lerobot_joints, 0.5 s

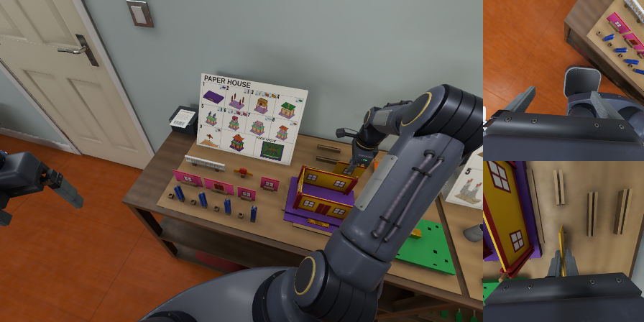R joints 37 32 -8 82 -13 52 -95, 399 -553 85, -1 0 -100, 84 -54 0, 7. L joints -17 -8 -8 100 -21 91 9, 324 277 362, 0 0 -100, 0 -100 0, 110. Torso joints 478. Base. Camera 45 -23 726, 60 -18 -78, -29 -96 0
{"right_j1.pos": 37.4, "right_j2.pos": 32.3, "right_j3.pos": -8.4, "right_j4.pos": 82.4, "right_j5.pos": -12.7, "right_j6.pos": 52.3, "right_j7.pos": -94.5, "right_grip.pos": 7, "left_j1.pos": -16.8, "left_j2.pos": -8.0, "left_j3.pos": -7.6, "left_j4.pos": 100.0, "left_j5.pos": -20.9, "left_j6.pos": 91.3, "left_j7.pos": 9.4, "left_grip.pos": 100, "t1.pos": 478.0, "forward.pos": 0.0, "left.pos": 0.0, "turn_left.pos": 0.0}

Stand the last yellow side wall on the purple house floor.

{"right_j1.pos": 36.7, "right_j2.pos": 30.2, "right_j3.pos": -8.3, "right_j4.pos": 82.0, "right_j5.pos": -12.8, "right_j6.pos": 54.9, "right_j7.pos": -94.4, "right_grip.pos": 0, "left_j1.pos": -16.8, "left_j2.pos": -8.0, "left_j3.pos": -7.6, "left_j4.pos": 100.0, "left_j5.pos": -20.9, "left_j6.pos": 91.3, "left_j7.pos": 9.4, "left_grip.pos": 100, "t1.pos": 478.0, "forward.pos": 0.0, "left.pos": 0.0, "turn_left.pos": 0.0}
